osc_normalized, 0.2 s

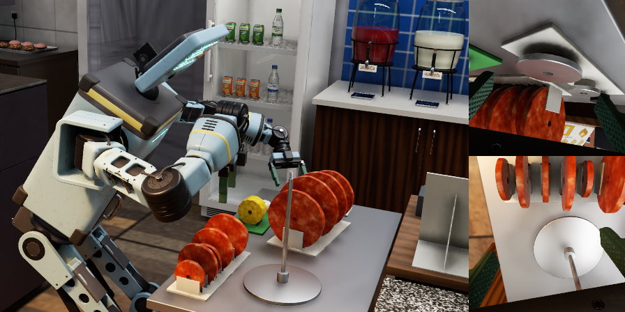R 425 -199 278, 0 0 -100, 0 100 0, 110. L 544 511 70, 39 -67 -63, 86 50 0, 110. Base. Camera 699 -1731 869, -16 94 -30, 98 18 5

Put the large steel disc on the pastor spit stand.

[0.000, 0.000, 0.000, 0.000, 0.000, 0.000, -1.00, 0.033, -0.052, -0.064, 0.000, 0.000, 0.000, -1.00, 0.000, 0.000, 0.000]
